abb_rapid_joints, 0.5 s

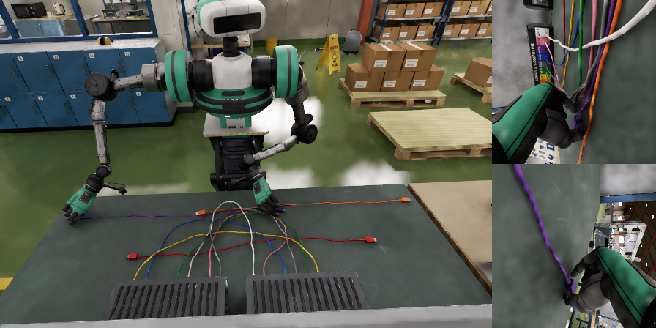R joints -14 90 -41 93 -18 -39 82, 321 -656 12, 0 -71 -71, 100 0 0, 16, tips 14 25 124, 14 68 126, 7 43 74, -10 40 66, -21 39 59. L joints -4 22 -52 113 -48 -90 29, 320 150 12, 11 70 -70, -99 16 0, 16, tips 14 -25 125, 15 -69 125, 7 -44 74, -10 -40 66, -21 -39 59. Torso joints 338. Base. Camera 1079 38 795, -81 0 -59, 2 100 -3
T_ROB_R: MoveAbsJ [-13.6,90.2,-41.1,92.6,-18.3,-39.0,81.6], vmax, fine, tool0;
T_ROB_R: g_MoveTo 15.8;
T_ROB_R: Set_thumb [14.1,25.1,124.1];
T_ROB_R: Set_index [14.5,68.4,125.6];
T_ROB_R: Set_middle [6.5,43.3,73.9];
T_ROB_R: Set_ring [-10.1,40.2,66.2];
T_ROB_R: Set_little [-21.5,38.8,59.5];
T_ROB_L: MoveAbsJ [-4.5,22.0,-52.3,113.2,-48.3,-90.4,29.3], vmax, fine, tool0;
T_ROB_L: g_MoveTo 16.1;
T_ROB_L: Set_thumb [13.6,-25.2,124.6];
T_ROB_L: Set_index [14.6,-68.7,125.2];
T_ROB_L: Set_middle [6.6,-44.0,74.4];
T_ROB_L: Set_ring [-9.8,-39.9,65.9];
T_ROB_L: Set_little [-21.5,-38.9,59.4];
Set_torso [337.7];
Set_base [0.0,0.0,0.0];

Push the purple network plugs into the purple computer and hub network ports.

T_ROB_R: MoveAbsJ [-14.0,90.9,-41.4,92.9,-19.2,-38.4,82.7], vmax, fine, tool0;
T_ROB_R: g_MoveTo 2.7;
T_ROB_R: Set_thumb [14.7,33.4,124.3];
T_ROB_R: Set_index [16.0,57.3,125.0];
T_ROB_R: Set_middle [6.4,42.8,73.6];
T_ROB_R: Set_ring [-10.1,40.2,66.3];
T_ROB_R: Set_little [-20.8,38.9,58.6];
T_ROB_L: MoveAbsJ [-4.8,23.7,-52.8,114.4,-47.8,-88.7,28.7], vmax, fine, tool0;
T_ROB_L: g_MoveTo 0.0;
T_ROB_L: Set_thumb [15.1,-36.3,124.6];
T_ROB_L: Set_index [15.6,-58.9,126.0];
T_ROB_L: Set_middle [6.5,-44.0,74.5];
T_ROB_L: Set_ring [-9.9,-40.3,65.9];
T_ROB_L: Set_little [-21.0,-38.9,59.3];
Set_base [0.0,-0.1,0.0];
